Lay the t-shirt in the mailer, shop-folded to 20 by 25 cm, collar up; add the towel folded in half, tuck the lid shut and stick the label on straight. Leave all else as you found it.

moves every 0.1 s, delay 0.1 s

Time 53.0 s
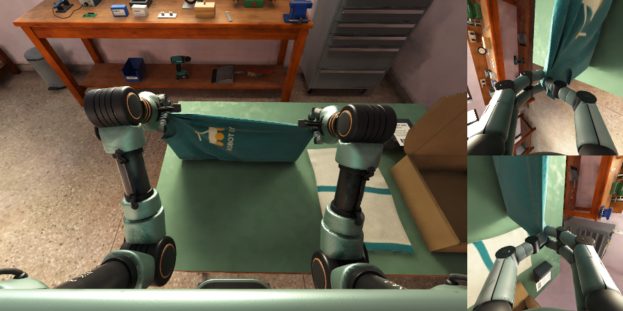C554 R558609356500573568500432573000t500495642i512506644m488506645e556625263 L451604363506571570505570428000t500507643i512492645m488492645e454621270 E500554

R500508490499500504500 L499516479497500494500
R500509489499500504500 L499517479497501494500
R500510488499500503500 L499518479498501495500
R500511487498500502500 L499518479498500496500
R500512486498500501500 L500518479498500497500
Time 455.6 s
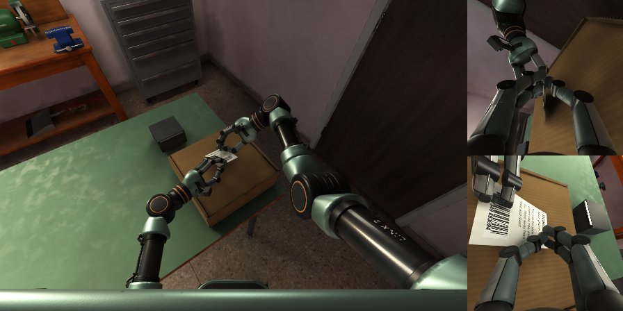C554 R489649368425565487450458576000t500496645i512504646m488504646e545600297 L490645347569509572526590464000t500506645i512494646m488493646e450628226 E500554

Li500507497
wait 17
Rt500500499
hold
Rm500498499
Rt500501500
R500502498t500501500
R500505498
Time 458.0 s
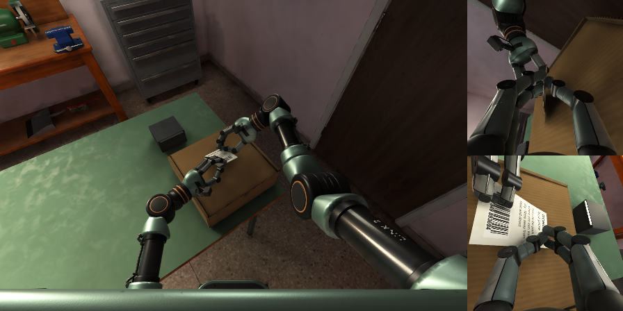C554 R489649368425565487450458576000t500496644i512504646m488504646e545600297 L490645347569509572526590464000t500506645i512494646m488493646e450628225 E500554

R500506498
R500504499
R500503499
R500503499
R500502498t500502500
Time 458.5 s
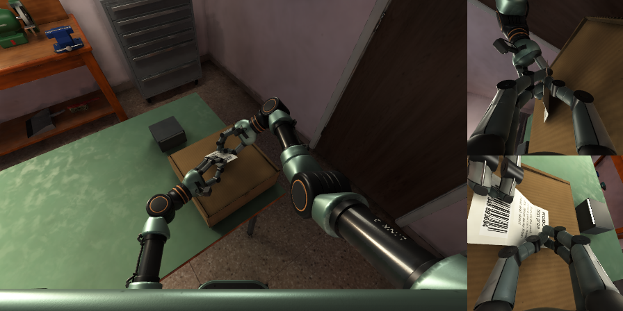C554 R489651368425565487450458575000t500496644i512504646m488504646e545600297 L490645347569509572526590464000t500506645i512494646m488494646e450628225 E500554

R500503498t500504499i500497499m500497499
R500504498
Rt500504498
R501504497m500496499
Rt500504499i500496499
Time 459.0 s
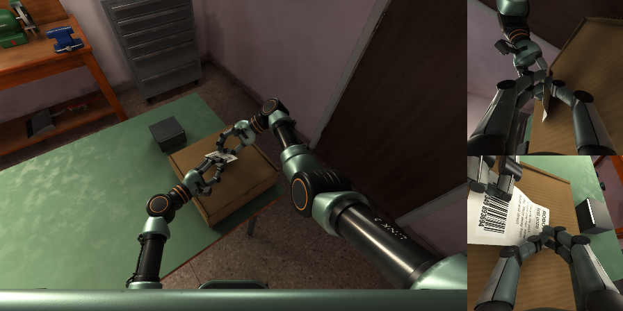C554 R489652368425565487450457575000t500497644i512504646m488505646e545599298 L490645347569509572526590464000t500506645i512494646m488494646e450628226 E500554

Rt500504499
hold
Ri500496498
hold
Rt500501499i500497498m500497499
Ri500498499
hold
Rt500501499
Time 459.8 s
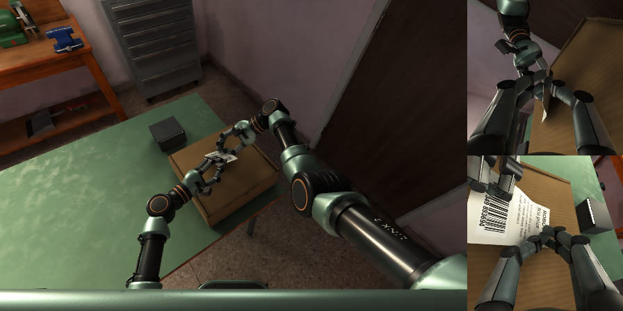C554 R489652368425565488450457575000t500497644i512504647m488505646e545599298 L490645347569509572526590464000t500506645i512494646m488494646e450628226 E500554

hold
Ri500498499
Rt500504498i500496498m500495498
L500498500t500496498i500503499m500503499
L500497500t500501500i500501500m500501500
Rt500504499 L500496501t500502500i500498500m500498500
L500496501t500503500i500497500m500497500
L500496501t500503500i500496500m500495500
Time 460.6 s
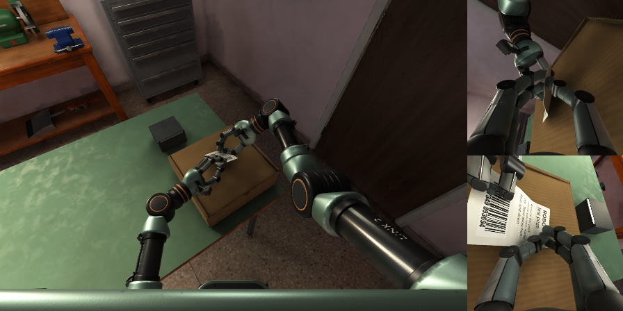C554 R489652368425565488450457575000t500497644i512504646m488505646e545599298 L490644347569509572526590464000t500508645i512493646m488493646e450628226 E500554

Lt500508500i500492500m500491500
Lt500509500
Rt500501499i500498499m500497499 Lt500509500i500494500
Lt500507500
Rt500499500i500499500m500498500
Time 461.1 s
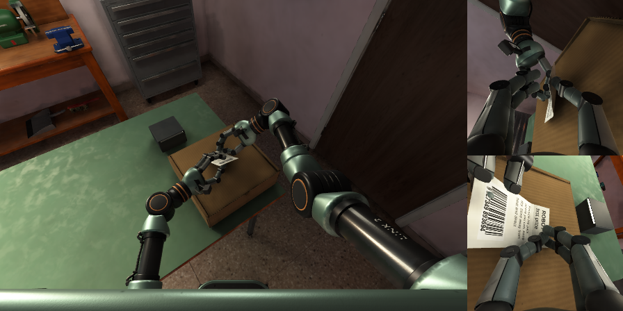C554 R489652368425565487450457575000t500497645i512504646m488505646e545599298 L490643348569509572526590464016t500518645i512485646m488484646e450628226 E500554

hold
Ri500498499m500497499 Lt500499500
Ri500498499m500497499
Lt500497500
Rt500501499 Lt500497500
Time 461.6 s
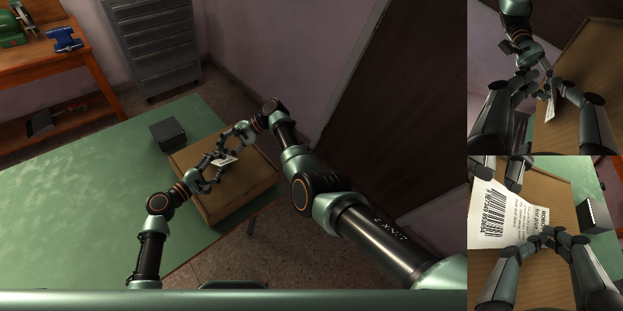C554 R489652368425565487450457575000t500496645i512504646m488505646e545599298 L490643348569509572526590464021t500522645i512484646m488484646e450628226 E500554

Lt500497500
Lt500497500
hold
L501499498t500498500
L501499495499501499500
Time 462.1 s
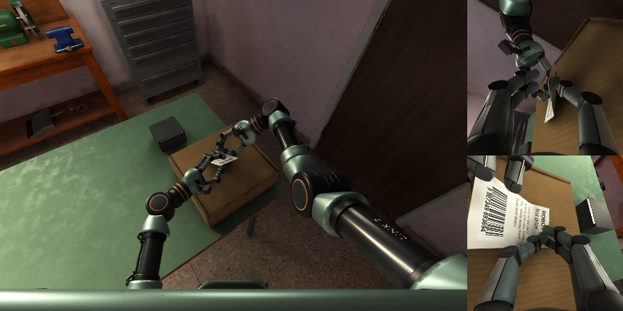C554 R489652368425565487450457575000t500496644i512504646m488505646e545599298 L490643347569509572526590464017t500518646i512484646m488484646e450628226 E500554

Rt500502499 L501500493498502498500
L500500492
Rt500504499i500497499m500495499 L501500492499501498500i500500501
Ri500496499 L501500491498501498500
Rt500505498i500495498m500495498 L501500491498502498500
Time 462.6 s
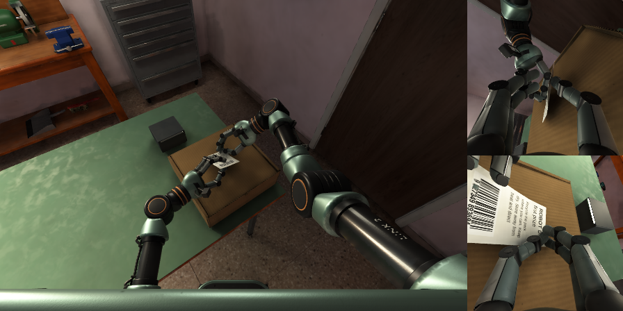C554 R489652368425565487450457575000t500497644i512504646m488505646e545599298 L490643344571509570528588461017t500517646i512483646m488484646e450628224 E500554

Rt500504499i500496498m500495498 L501500492
Rt500503499 L501500491499501498500
Rt500504498i500496498 L501499489498501498500
L501499489498501498500
Ri500495498m500494498 L502499488498501498500
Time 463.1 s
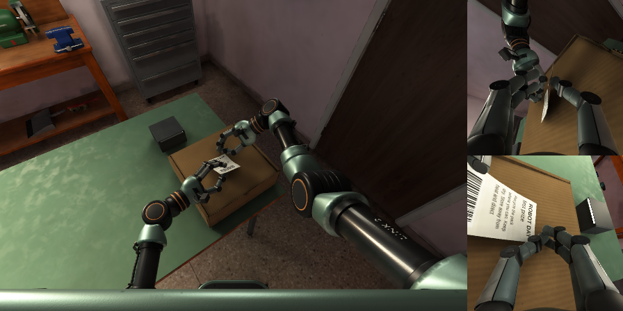C554 R489652368425565487450457575000t500497644i512504646m488505646e545599298 L491644339573509568530586458017t500517646i512483647m488484646e449627221 E500554

Rt500501500i500497499m500497499 L502499487498501497500t500501500
Rt500499500i500499499m500498499 L501499488499501497500
L500499488499502498500
L499498490
Rt500501499m500497499 L498497491499501500500
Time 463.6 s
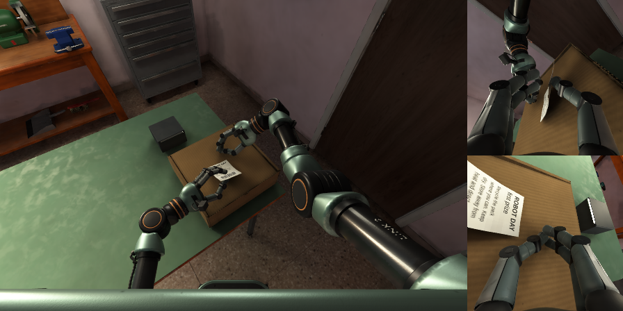C554 R489652368425565487450457575000t500496645i512504646m488506646e545599298 L491643333574507566532583455017t500518646i512483647m488484646e449626216 E500554

L497497491498501501500
L496494492498502502500
L495492493497504503500
L494490493496504504500
L493488494496504505500
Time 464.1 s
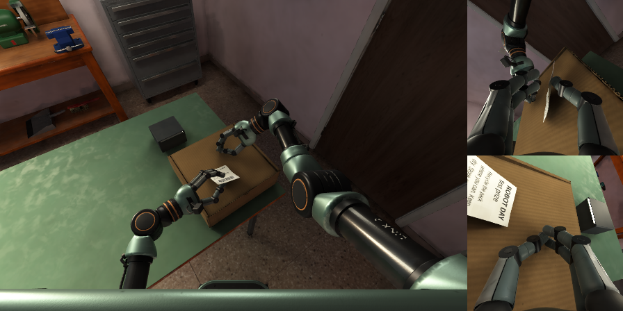C554 R489652368425565487450457575000t500496644i512504646m488506646e545599298 L489641329577513562527582450018t500518646i512483647m488484646e446626213 E500554

L495490495496503504500
hold
hold
hold
hold
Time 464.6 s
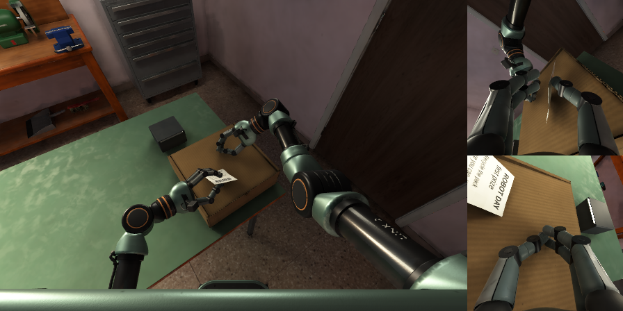C554 R489652368425565487450457575000t500496644i512504646m488506646e545599298 L487638327578519559522581445018t500518646i512483647m488484646e442626213 E500554

R501499498 L500497500504499500500t500499499
R501496498 L500494500507498501500
R501493498m500497499 L501493500508497501500
R501491498 L501493501508497501500
R502490498 L501496502507497501500t500501500
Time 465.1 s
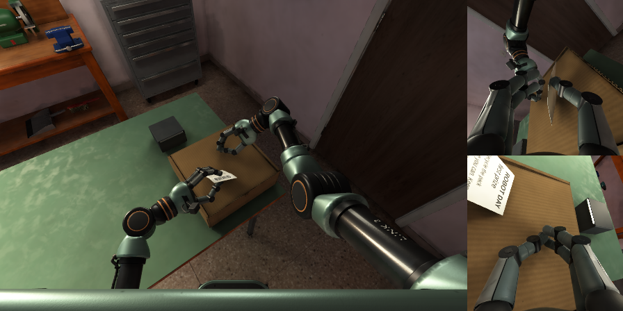C554 R489651367425565487450458575000t500496644i512504646m488505646e545600297 L487636327576515563522585453017t500517645i512483647m488484646e444625211 E500554

R502490499 L501498504506497500500
R503490500 L501499506505497499500t500501501
R504489500 L501499507504496499500
R504489500 L502500510504496499500
R504491499 L502501513505496498500
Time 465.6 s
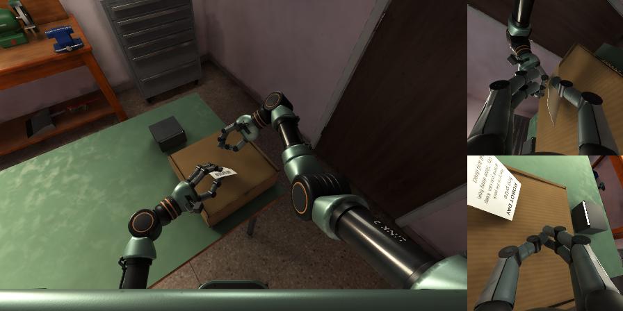C554 R491646368425565487450458576000t500496644i512504646m488504646e545601296 L488635331572507569525590464018t500519646i512483647m488484646e448625211 E500554

R503493499 L502501514504497499500
R502495499 L502502515503497499500
L502502515503497499500
L502502514503497499500
L502502512502498499500t500499500
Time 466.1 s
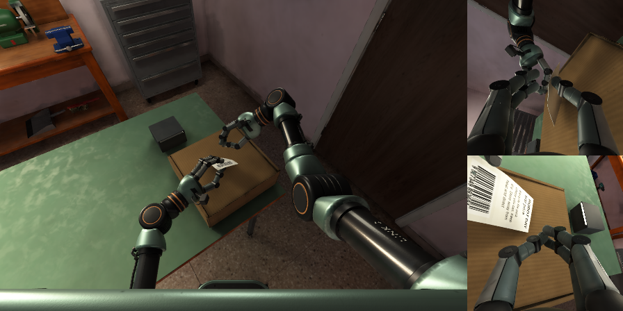C554 R492643368425565487450458576000t500496644i512504646m488504646e545601296 L489636340568501574529591472018t500518646i512483647m488484646e451626217 E500554

R500499499 L502502510
L501502508501499500500
L500502506
L500502505500500500500
L500503505499500499500
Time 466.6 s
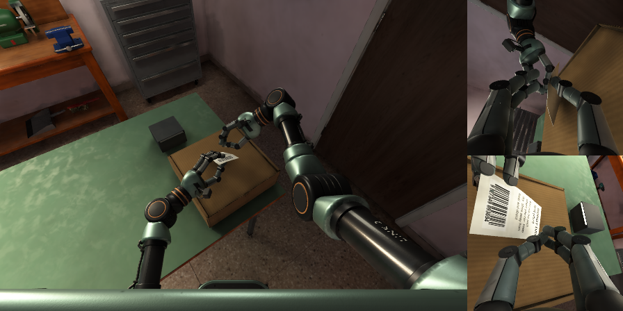C554 R492643368425565487450458576000t500496644i512504646m488504646e545601296 L489637345566498575531592475017t500518646i512483647m488484646e452627222 E500554

L500504503
R500500498 L501503502499500500500
R500501498 L501503500499500500500t500501500
R499501497 L500503499
R499502497 L500504499
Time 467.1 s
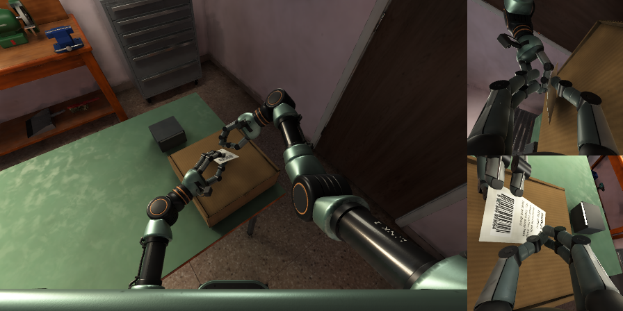C554 R492644368425565487450458576000t500496644i512504646m488504646e545601296 L490639347566499575532591473017t500518646i512483647m488484646e452628224 E500554

R499503497 L500503499
R499503497t500501500 L500503499499500499500
R498502497 L500504499
R499501498 L500504499
L500503499
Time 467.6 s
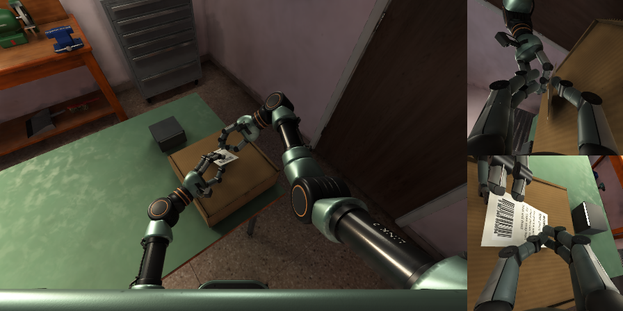C554 R491646367425565487450458576000t500496644i512504646m488504646e545602295 L490642347566499575533590472018t500518646i512483647m488484646e451628224 E500554

L500502499
hold
hold
Lt500499499
R500499498
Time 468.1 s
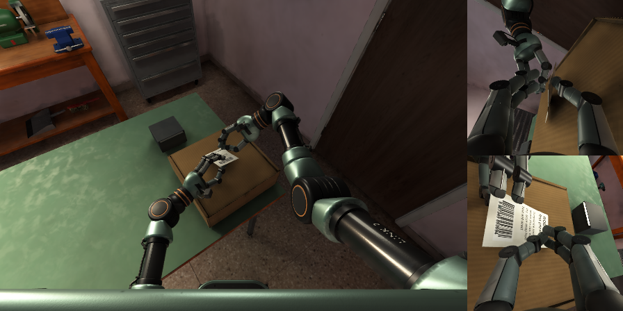C554 R491646367425565487450458576000t500496644i512504646m488504646e545602295 L489643347566499575533590472018t500518646i512483647m488484646e451628225 E500554

R499502497
R498506496
R498507496
R498507496
R499506496 Lt500501501
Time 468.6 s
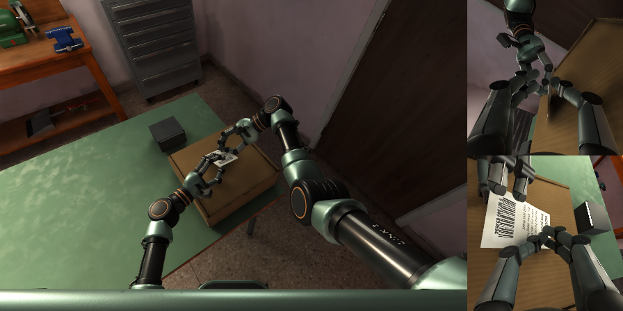C554 R490648366425565487450458576000t500496644i512504646m488504646e545603295 L489643347566499575533590472017t500517645i512483647m488484646e451628225 E500554

R499505497
R499504497 L500499500500499500500
R500503498
R500503498 L500500500500499500500
R500502498t500510494i500492496m500491496
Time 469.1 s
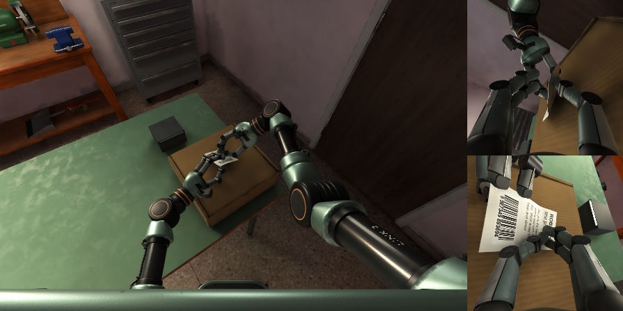C554 R490651365425565487450458576000t500496644i512504646m488504646e544603294 L489643347566499575533590472018t500519646i512483647m488484646e451628225 E500554

R500503498t500509496i500493497m500492497 L500499500500499500500
R501503498t500508496i500493497
R501503498t500508496i500493497 L500499499
R501504498t500509496i500491497m500492497 Lt500498499
R501505498t500510495i500491496m500491496
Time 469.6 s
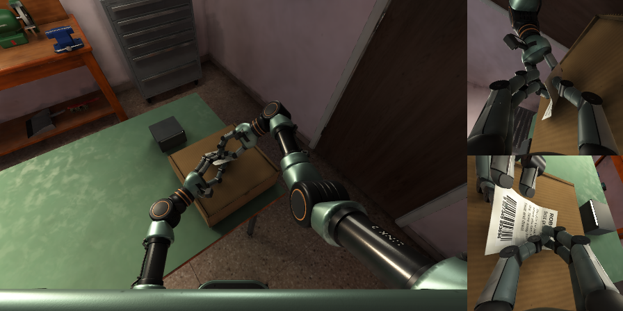C554 R490652365425565487450457575000t500498644i512503646m488504646e545604294 L489644347565499576533590473019t500520646i512483647m488484646e452628225 E500554

Lt500497499
Rt500508497i500493497m500492497
Rt500509495i500492496
Lt500497499
Rt500507496i500493497m500493497
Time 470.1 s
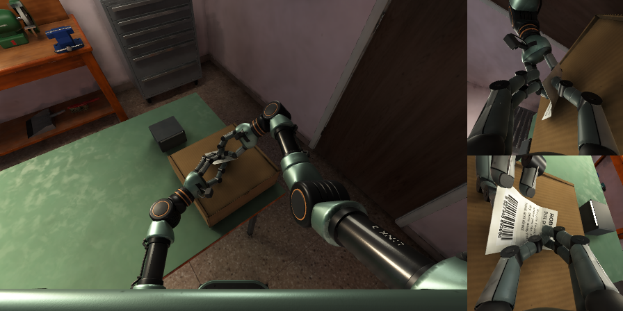C554 R490652365425565487450457575000t500498644i512503646m488504646e545604294 L489644348565499576533590473018t500519646i512483647m488484646e452628225 E500554

Rt500508496i500492496m500492496
R501503499t500510495i500491496m500490496 Lt500499500
R501499499t500511494i500489495m500489495 Lt500501500
R501496500t500512494
R500493500t500510495i500491496m500490496
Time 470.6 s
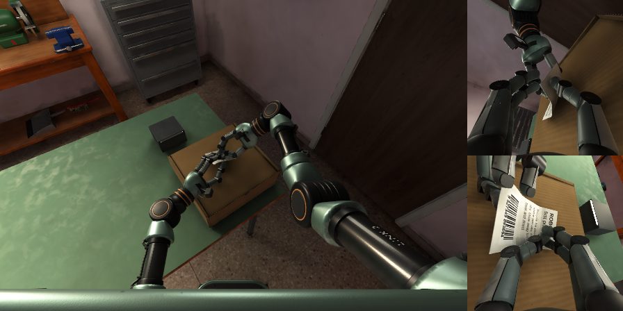C554 R490652365425565487450457575000t500499644i512502646m488503646e545604294 L489643347565499576533590472016t500517645i512483647m488484646e452628225 E500554

R501489500t500509495m500491496
R501488500i500492496m500492496
R502489501t500508496i500493496m500493496 L499499498
R502489502i500492496m500492496 L499499498500500499500
R502491502t500510495i500491496m500491496 L498499497500499498500
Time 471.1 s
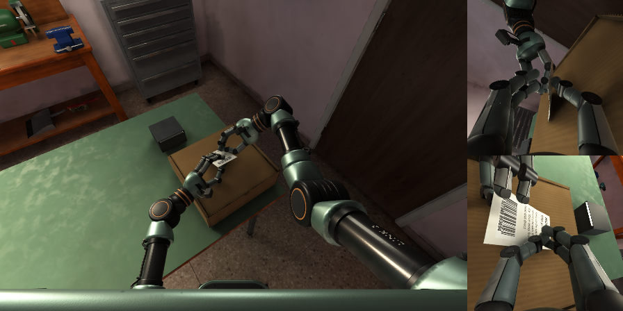C554 R491647366425565487450458575000t500498644i512503646m488503646e545603294 L489643347565499576533590472017t500518645i512483647m488484646e452628224 E500554

R501493501t500512493i500489495m500489495 L498499497500499498500
R501496500 L499498497500499498500
Rt500507496i500493497m500494497 L499499497500499498500
Rt500503498i500496498m500496498 L499500498498499497500
Rt500500499i500499499m500499499 L500500499496500496500
